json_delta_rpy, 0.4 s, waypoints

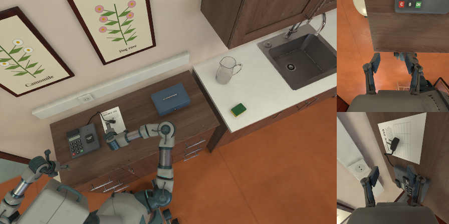R 558 -51 121, 74 14 -66, -68 17 -71, 71. L 389 263 180, 0 0 -100, -1 -100 0, 64. Base. Camera -13 -302 1373, 38 -11 -92, -38 -92 -5

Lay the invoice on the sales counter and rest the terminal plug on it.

{"right": {"position": {"x": -52.7, "y": -7.8, "z": 41.8}, "rotation": {"roll": -9.0, "pitch": -1.2, "yaw": 5.4}, "grip": 0.78}, "left": {"position": {"x": 0.1, "y": 0.0, "z": -0.2}, "grip": 0.80}, "base": {"forward": 0.0, "left": -0.2, "turn_left": 0.0}}
